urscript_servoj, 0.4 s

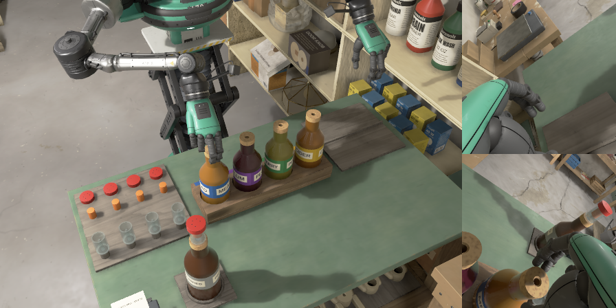R joints 80 42 -75 96 49 -80 60, 584 -162 218, 0 -3 -100, 99 -14 0, 49, tips 15 15 124, 24 79 125, 7 79 125, -10 41 65, -22 40 58. L joints 96 76 -88 107 -110 65 -140, 521 342 257, 0 -1 -100, -100 -7 0, 53, tips 15 -13 124, 24 -80 126, 7 -81 125, -10 -40 66, -22 -40 59. Torso joints 342. Base. Camera 1367 -437 1043, -65 27 -71, 41 91 -3
servoj([1.4006, 0.7310, -1.3089, 1.6681, 0.8507, -1.3972, 1.0516]) # right
rq_move(125) # right
set_thumb([0.015, 0.015, 0.124]) # right
set_index([0.024, 0.079, 0.125]) # right
set_middle([0.007, 0.079, 0.125]) # right
set_ring([-0.010, 0.041, 0.065]) # right
set_little([-0.022, 0.040, 0.058]) # right
servoj([1.6767, 1.3226, -1.5407, 1.8713, -1.9160, 1.1321, -2.4480]) # left
rq_move(115) # left
set_thumb([0.015, -0.013, 0.124]) # left
set_index([0.024, -0.080, 0.126]) # left
set_middle([0.007, -0.081, 0.125]) # left
set_ring([-0.010, -0.040, 0.066]) # left
set_little([-0.022, -0.040, 0.059]) # left
set_torso([0.342])
set_base([0.000, 0.000, 0.0000])

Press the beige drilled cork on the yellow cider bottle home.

servoj([1.4192, 0.7193, -1.2971, 1.6633, 0.8642, -1.4212, 1.0442]) # right
set_index([0.023, 0.079, 0.125]) # right
set_ring([-0.010, 0.041, 0.066]) # right
set_little([-0.021, 0.040, 0.059]) # right
set_index([0.024, -0.081, 0.126]) # left
set_base([0.000, 0.000, 0.0002])
